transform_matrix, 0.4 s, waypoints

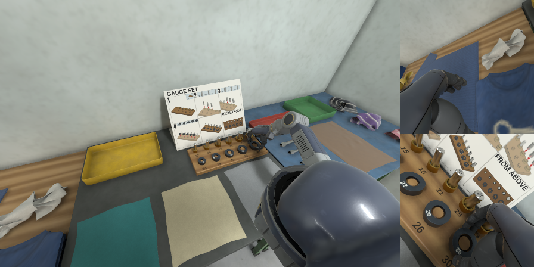R 399 -586 40, 1 0 -100, 100 6 1, 44, tips 16 17 124, 23 76 125, 6 76 125, -10 43 56, -22 42 51. L 372 441 223, 0 0 -100, -98 -21 0, 96, tips 15 12 123, 21 -106 124, 4 -106 125, -13 -107 122, -28 -104 102. Base. Head -34 41. Camera 102 -48 600, 62 -42 -66, -56 -83 0
right matrix: -0.062 0.998 0.006 0.399 0.998 0.062 0.003 -0.586 0.002 0.006 -1.000 0.040; gripper: 0.044; thumb: 0.016 0.017 0.124; index: 0.023 0.076 0.125; middle: 0.006 0.076 0.125; ring: -0.010 0.043 0.056; little: -0.022 0.042 0.051
left matrix: 0.206 -0.979 -0.001 0.372 -0.979 -0.206 -0.001 0.441 0.000 0.001 -1.000 0.223; gripper: 0.096; thumb: 0.015 0.012 0.123; index: 0.021 -0.106 0.124; middle: 0.004 -0.106 0.125; ring: -0.013 -0.107 0.122; little: -0.028 -0.104 0.102
base: 0.000 0.000 0.000
head: -0.597 0.723

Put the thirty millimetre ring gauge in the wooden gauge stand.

right matrix: -0.062 0.998 0.007 0.399 0.998 0.062 0.002 -0.586 0.002 0.007 -1.000 0.036; gripper: 0.029; thumb: 0.017 0.049 0.115; index: 0.022 0.059 0.122; middle: 0.006 0.061 0.121; ring: -0.011 0.043 0.056
left matrix: 0.206 -0.978 -0.001 0.372 -0.978 -0.206 -0.001 0.441 0.001 0.001 -1.000 0.223
